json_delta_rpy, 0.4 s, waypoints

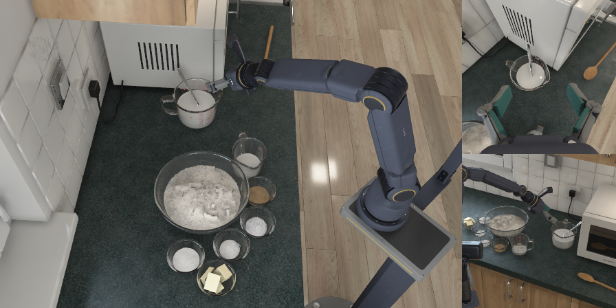R 625 92 223, 72 -8 -69, -11 -99 0, 96. Camera -53 741 1182, 41 -42 -81, -68 -74 4

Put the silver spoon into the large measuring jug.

{"done": true}
